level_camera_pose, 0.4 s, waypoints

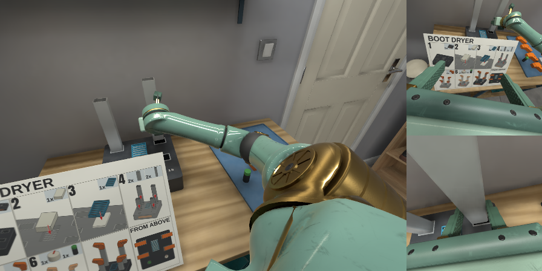R -186 399 619, -26 58 77, 95 0 32, 43. L -299 195 52, -2 57 82, 100 -3 4, 110. Base. Head -58 36. Camera 561, 0 59 81, 100 0 0
R454600405474558577595500532043 L425549263498557582600497504110 B500500500 E500500

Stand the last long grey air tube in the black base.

R454601405474557578595500531033
